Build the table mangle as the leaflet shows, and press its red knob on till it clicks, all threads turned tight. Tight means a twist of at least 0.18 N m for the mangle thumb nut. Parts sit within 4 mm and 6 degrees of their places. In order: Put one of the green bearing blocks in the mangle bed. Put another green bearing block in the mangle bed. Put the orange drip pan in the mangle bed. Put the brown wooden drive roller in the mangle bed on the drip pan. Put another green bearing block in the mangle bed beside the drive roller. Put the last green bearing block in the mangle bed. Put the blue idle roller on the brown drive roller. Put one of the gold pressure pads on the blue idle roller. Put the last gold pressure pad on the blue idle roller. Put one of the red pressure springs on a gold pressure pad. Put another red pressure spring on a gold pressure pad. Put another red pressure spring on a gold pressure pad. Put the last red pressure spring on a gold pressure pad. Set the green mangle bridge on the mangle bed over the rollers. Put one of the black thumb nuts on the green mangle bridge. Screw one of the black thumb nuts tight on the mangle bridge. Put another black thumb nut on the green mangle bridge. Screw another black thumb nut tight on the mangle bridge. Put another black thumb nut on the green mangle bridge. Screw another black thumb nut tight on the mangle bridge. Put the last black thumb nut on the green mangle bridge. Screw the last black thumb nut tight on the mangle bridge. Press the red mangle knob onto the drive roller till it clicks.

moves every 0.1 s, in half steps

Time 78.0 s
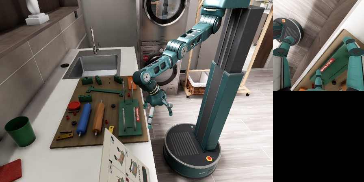C534 R521645415500600500401500489148t500416653i573542653m427542653e550572458

hold
R499494496t500506500i495497500m505497500
R493484491496502501500t500512500i490494500m510494500
R490476486493504503500t500511500i490494500m510494500e495480495
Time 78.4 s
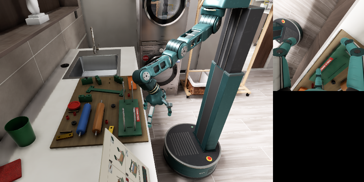C534 R520643414499600498401499490133t500425653i565537653m435537653e550571458

R488474484493506503500t500508500i491495500m509495500e495472495
R485464479493506505500t500506500i491495500m509495500e494470497
R478452474491508507500t500505500i491495500m509495500e496494501
R464430470487514508500t500506500i491495500m509495500e495498509
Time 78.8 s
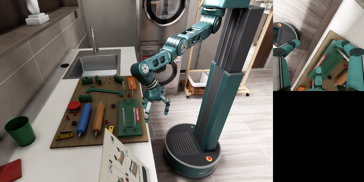C534 R516634409495600492400495496111t500433653i554531653m446531653e549567457

R452416472482522509500t500507500i491495500m509495500
R436402482480532511500t500508500i490494500m510494500
R421400498480540511500t500508500i490494500m510494500
R412408521480546509500t500508500i490494500m510494500
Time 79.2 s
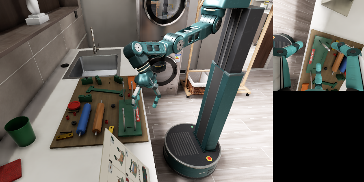C534 R501613406484597481403488522086t500443653i542524653m458524653e545565461

R404420546483552505500t500508500i490494500m510494500
R402442568488554502500t500508500i489494500m511494500
R402458584490556500500t500510500i495497500m505497500
R410476595492558499500t500512500i495497500m504497500
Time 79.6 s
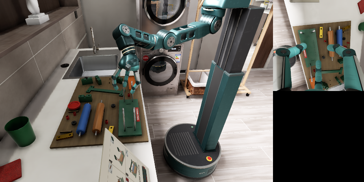C534 R480602421475595481420491560063t500455653i532519653m468519653e537563472

R417490606492558497500t500512500
R426502612493556493500t500509498i486492496m514492496
R433510619493554493500t500502499i499500499m501499499
R442518623495554491500t500501500m498501500
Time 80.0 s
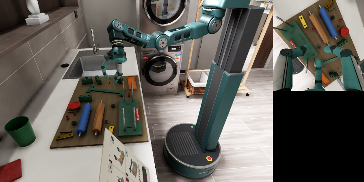C534 R465602446473595487451498587046t500464652i526515651m474515651e531569487

R452524624495552491500
R460528625493552491500i503502501
R466534626494552489500
R474540628494552489500
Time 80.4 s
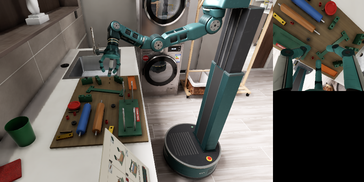C534 R457609473477597493488505599052t500465652i530517652m471517652e528577502

R482544629494550489500
R490548628494550489500
R496550627492550487500
R505556624492550487500
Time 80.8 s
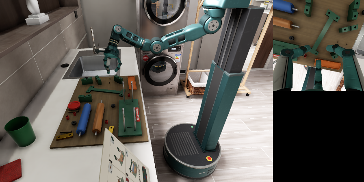C534 R455620500484599494526510596052t500465652i530517652m471517652e530586517

R511560621492548489500
R519564614492546489500
R522564605491542491500
R523564589493536491500
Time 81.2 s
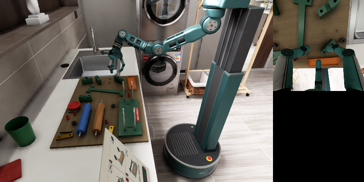C534 R459633524490599491556513582052t500465652i530517652m471517652e536596530

R522558566495528493500
R518548543499520496500
R510538524500512498500
R505524509
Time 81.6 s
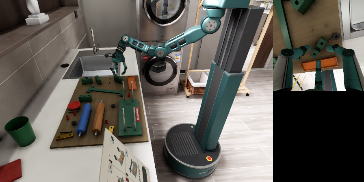C534 R463643532492599491567512573052t500465652i530517652m471517652e541602534

R502512502
hold
hold
hold
R503514496500502500500
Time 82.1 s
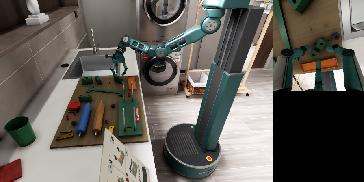C534 R463644532492599491567512573052t500465652i530517652m471517652e542603534

R505530495
R505542497500502500500
R502544498
R500536500
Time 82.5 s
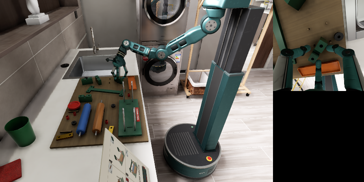C534 R463651532492599491568512572052t500465652i530517652m471517652e544605533

R500526500
R500514500
hold
hold
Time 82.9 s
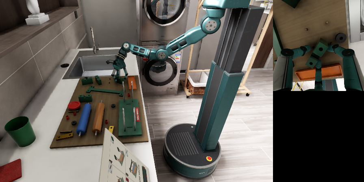C534 R463655532492599491568512572052t500465652i530517652m471517652e544606533

hold
Rt500515500i492495500m507496500
hold
hold
Rt500506499m504498500
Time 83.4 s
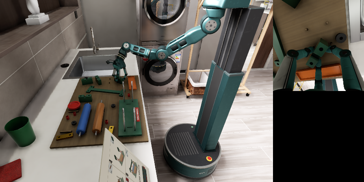C534 R463655532491599491568512572036t500477653i524514653m476514653e544606533

Rt500509498i495497499m505497500
Rt500513497i493496498m508496499
Rt500515496i492495498m509495499
Rt500517493i490494497m510494497
Rt500519491i489494496m511494496
Rt500521489i488493495m511493494
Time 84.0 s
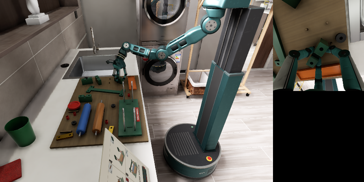C534 R463655532491599491568512572033t500478654i523513653m477513654e544606533

hold
hold
R502482500
R500460498
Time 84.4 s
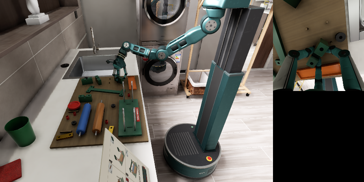C534 R464653532492599491568512572033t500478654i523513653m477513653e544606533

R497438483498496500500
R496426463498490500500t500503498i499499499m501499499
R496420435498480502500t500505498
R500422411496474501500t500508496i497499497m502499498
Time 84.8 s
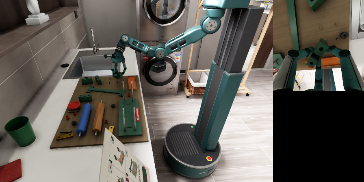C534 R463638522492599489560514579035t500477654i523514653m477513653e541602531

R504424393496470501500t500511495i496498497m504498498
R511426388498466502500t500514494i495497497m505497498
R520428388498464500500t500516493i494496498m506497498
R527430389498464500500
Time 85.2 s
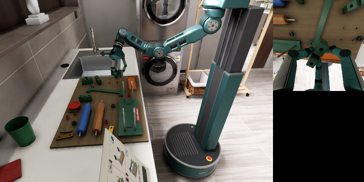C534 R466622498495599486539515591034t500478653i523513652m477513652e536597521

R536432388498462500500
R543436391500460500500
R549444396502460500500
R551452405502462502500
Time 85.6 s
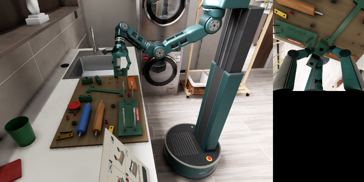C534 R475610475498599486511514598034t500478653i523513652m477513652e533591509

R551470421502466500500
R546488440502470498500
R527510468502482498500
R510524489
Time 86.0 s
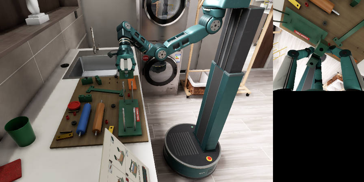C534 R483609464501599488493512599034t500478653i523513652m477513652e534591500

R502520500
hold
hold
hold
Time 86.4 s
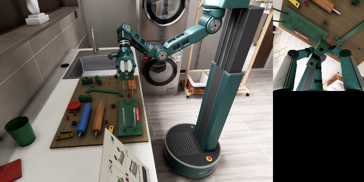C534 R483611464501599487493513599034t500478653i523513652m477513652e535593500

R503498496502500500500
R503500492504500501500
R503504492
R503506496502500500500
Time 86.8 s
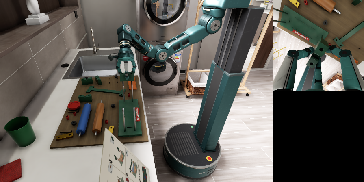C534 R484611463501599489494511599034t500478653i523513652m477513652e535593499

R502508500
R500510500
R500514500
R500516500
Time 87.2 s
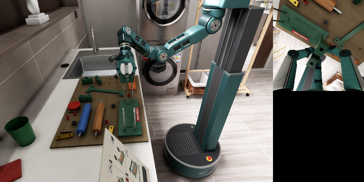C534 R484614463501599490493510599034t500478653i523513652m477513652e536594499

R500522500
R502528500
R502528500
R500524500
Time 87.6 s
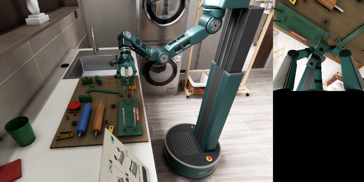C534 R484620463501599490493510599034t500478653i523513652m477513652e538597499

R500514500
hold
hold
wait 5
R502514500
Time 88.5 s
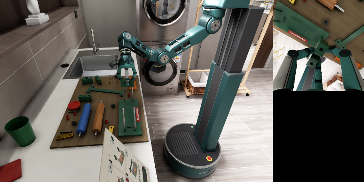C534 R484621463501599490493510599034t500478653i523513652m477513652e538598500

R502534500
R502548500
R500550502496500499500
R499538504484500500500
